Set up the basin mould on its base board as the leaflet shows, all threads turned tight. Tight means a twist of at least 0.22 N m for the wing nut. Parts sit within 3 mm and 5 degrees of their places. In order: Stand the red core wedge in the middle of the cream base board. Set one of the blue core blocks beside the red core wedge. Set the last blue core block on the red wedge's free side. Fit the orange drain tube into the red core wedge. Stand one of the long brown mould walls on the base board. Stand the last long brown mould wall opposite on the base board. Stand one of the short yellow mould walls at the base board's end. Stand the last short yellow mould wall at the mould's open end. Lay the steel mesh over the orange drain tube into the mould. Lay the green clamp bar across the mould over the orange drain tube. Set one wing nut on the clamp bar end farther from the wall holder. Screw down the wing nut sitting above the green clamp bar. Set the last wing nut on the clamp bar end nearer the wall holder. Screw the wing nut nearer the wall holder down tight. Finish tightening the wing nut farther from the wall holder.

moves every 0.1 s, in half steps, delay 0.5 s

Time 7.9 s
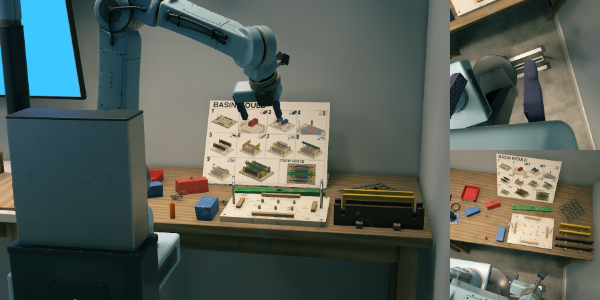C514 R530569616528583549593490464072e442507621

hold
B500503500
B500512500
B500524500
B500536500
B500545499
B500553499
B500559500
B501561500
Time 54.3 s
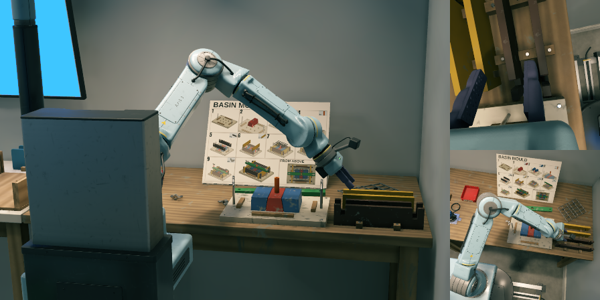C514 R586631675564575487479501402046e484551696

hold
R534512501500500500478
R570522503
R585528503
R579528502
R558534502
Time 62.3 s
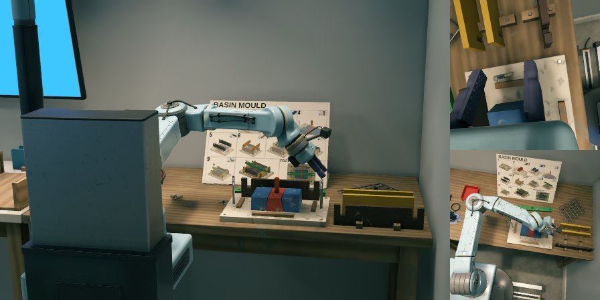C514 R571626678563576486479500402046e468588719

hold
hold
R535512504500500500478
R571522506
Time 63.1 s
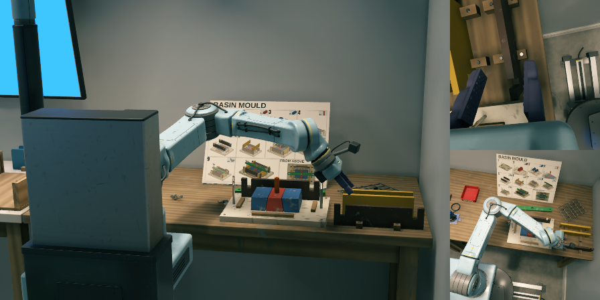C514 R583632663564576486479500402046e485592714

R514538504
R505532504
R501518503
hold
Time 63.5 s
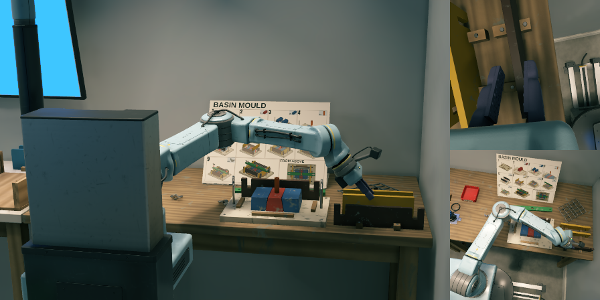C514 R601638664563576486479500402024e497599708

hold
hold
R500500500500500500476
hold
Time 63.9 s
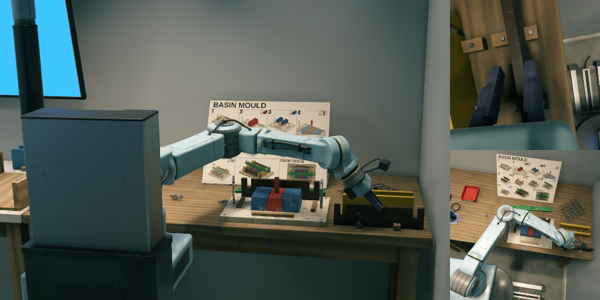C514 R604646665563576486479500402024e498604708

hold
hold
hold
hold
R497480501
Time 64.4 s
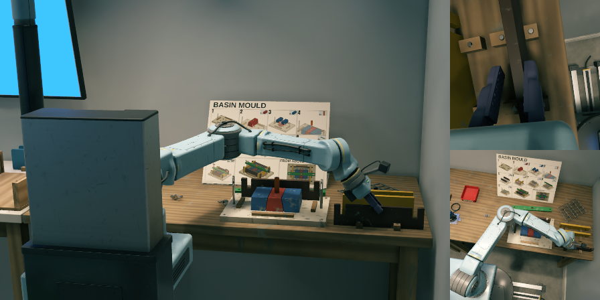C514 R604646665563576486479500402021e498604708

R495448502
R475436507e476460512
R444448514
R417466522
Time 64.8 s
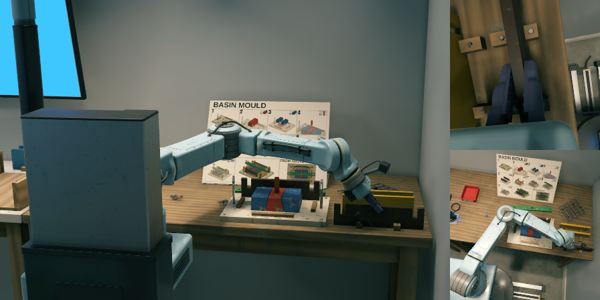C514 R604646665563576486479500402011e498604708

R402480522
R399490525e407486537
R399494525e404496534
R397492524
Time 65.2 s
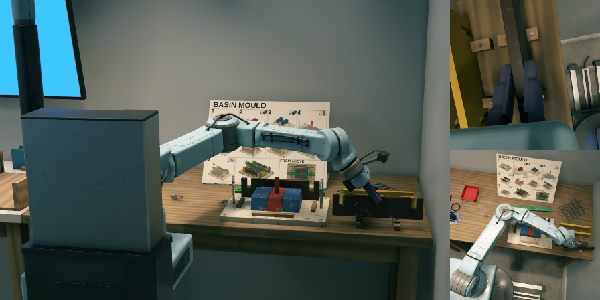C514 R600636666563576487479500402011e493596711

R397492524
R396494526
R396494526
R394494525e384506508
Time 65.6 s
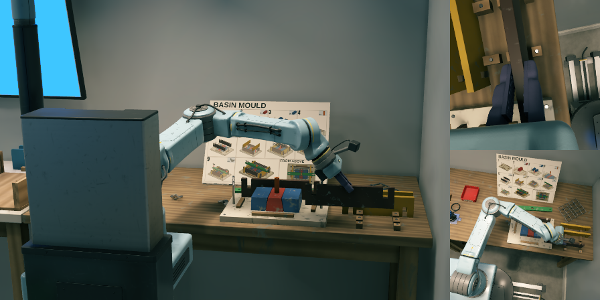C514 R579632671564576487479500402011e473592719

R397500524
R411516522
R437540515
R464542509
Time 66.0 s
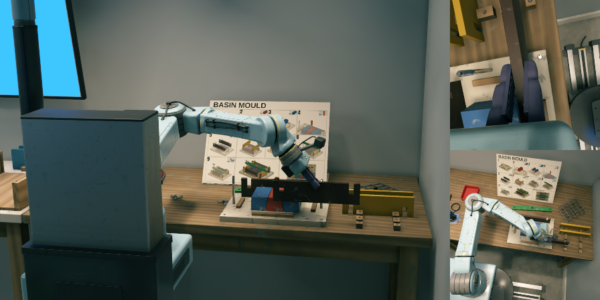C514 R556630676564576486479500402011e449590722

R486522503
hold
hold
hold
